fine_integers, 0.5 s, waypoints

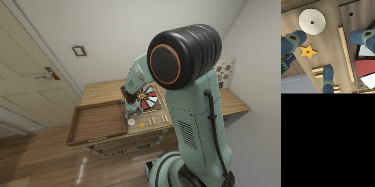R 385 179 941, 0 -1 -100, 69 -72 1, 70, tips 0 -43 147, 37 21 147, -37 22 147. Base. Head -12 50. Camera 44 194 1562, 63 -13 -77, -21 -98 0
38496,17912,94070,29098,11635,-33,6952,0,-4277,14664,3682,2133,14686,-3710,2166,14688,0,0,0,-2092,8728

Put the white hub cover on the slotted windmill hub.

35388,19825,88889,27172,15690,-2,6939,0,-4286,14662,3683,2090,14679,-3724,2163,14681,-15,-9,0,-2092,8727
